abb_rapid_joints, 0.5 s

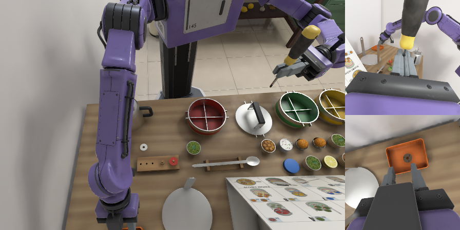R joints 119 18 -17 59 22 -32 -3, 693 -522 83, 49 -19 -85, -37 -93 0, 39. L joints 61 47 126 103 132 55 -80, 504 20 299, -2 -100 -1, -100 2 0, 5. Torso joints 702. Base. Camera 719 -395 674, -46 20 -87, 38 92 1
T_ROB_R: MoveAbsJ [119.3,18.3,-16.7,58.7,22.0,-32.3,-2.9], vmax, fine, tool0;
T_ROB_R: g_MoveTo 39.3;
T_ROB_L: MoveAbsJ [61.4,47.4,125.9,102.6,132.0,54.7,-80.4], vmax, fine, tool0;
T_ROB_L: g_MoveTo 4.8;
Set_torso [701.7];
Set_base [0.0,0.0,0.0];

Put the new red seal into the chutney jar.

T_ROB_R: MoveAbsJ [139.0,15.9,-10.8,92.9,16.8,-21.1,-23.6], vmax, fine, tool0;
T_ROB_L: MoveAbsJ [61.4,47.4,125.9,102.6,132.0,54.7,-80.3], vmax, fine, tool0;
T_ROB_L: g_MoveTo 0.0;
Set_base [0.2,0.0,0.0];
